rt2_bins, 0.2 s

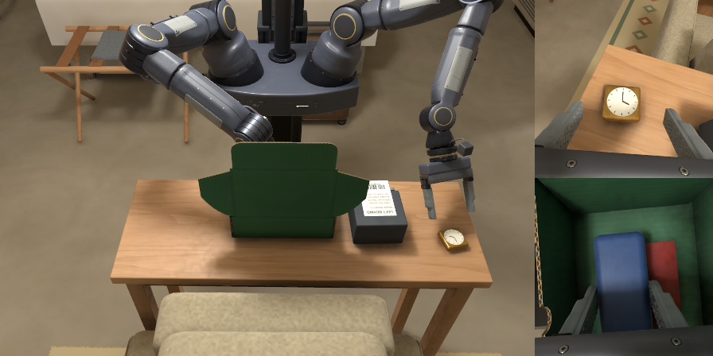R 510 10 45, 0 34 -94, 100 0 0, 53. L 575 405 71, 69 17 -71, 25 -97 0, 89. Base. Camera 1316 -9 958, -69 -2 -72, -2 100 -1

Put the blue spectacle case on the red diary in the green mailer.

0 128 128 122 128 129 128 101 128 128 128 128 128 128 49 128 128 128
